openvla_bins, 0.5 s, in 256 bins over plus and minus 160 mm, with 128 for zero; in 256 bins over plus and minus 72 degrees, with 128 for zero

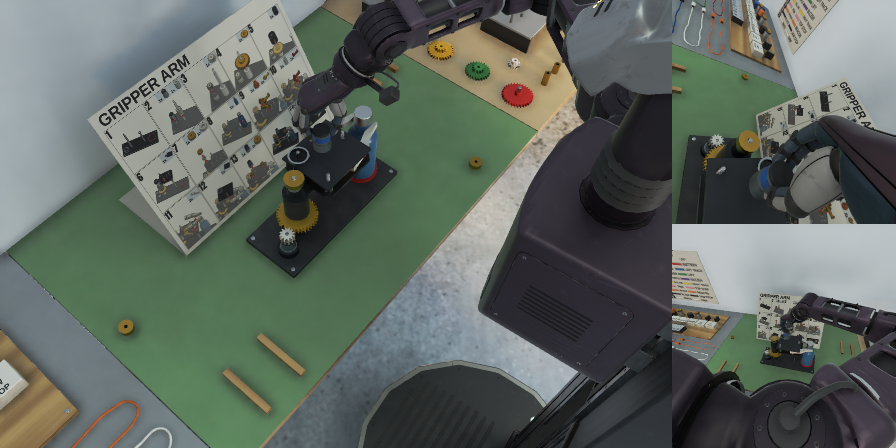R -23 -148 1023, 1 53 85, -98 16 -8, 20, tips 13 23 104, 20 55 105, 5 55 105, -9 35 47, -18 35 43. Base. Camera 1022, 0 -53 -85

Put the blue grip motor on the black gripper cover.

100 130 138 128 128 128 17 128 128 128 128 128 128 128 128 128 128 128 128 128 128 128 128 128 128
